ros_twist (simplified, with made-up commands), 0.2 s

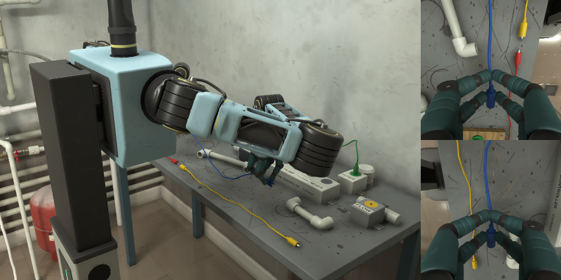R 397 -123 958, 3 8 -100, 100 -2 3, 0, tips 19 -6 128, 19 4 127, -19 12 130, -19 -11 130. L 406 337 962, 0 -7 -100, -100 -5 1, 0, tips 19 7 128, 19 -6 128, -19 -11 130, -19 12 131. Base. Camera -327 -917 1511, 52 77 -38, 82 -57 -2

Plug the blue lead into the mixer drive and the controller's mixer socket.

right_twist: {linear: {x: 0.078, y: -0.034, z: 0.093}, angular: {x: 0.52, y: -0.13, z: -0.25}}
right_gripper: {position: 0.000}
right_thumb: {thumb_x: 0.000, thumb_y: 0.000, thumb_z: 0.000}
right_index: {index_x: 0.000, index_y: 0.000, index_z: 0.000}
right_middle: {middle_x: 0.000, middle_y: 0.000, middle_z: 0.000}
right_ring: {ring_x: 0.000, ring_y: 0.000, ring_z: 0.000}
left_twist: {linear: {x: 0.159, y: -0.098, z: 0.094}, angular: {x: -0.55, y: -0.15, z: 0.30}}
left_gripper: {position: 0.000}
left_thumb: {thumb_x: 0.000, thumb_y: 0.000, thumb_z: 0.000}
left_index: {index_x: 0.000, index_y: 0.000, index_z: 0.000}
left_middle: {middle_x: 0.000, middle_y: 0.000, middle_z: 0.000}
left_ring: {ring_x: 0.000, ring_y: 0.000, ring_z: 0.000}
cmd_vel: {linear: {x: 0.000, y: 0.000}, angular: {z: 0.00}}
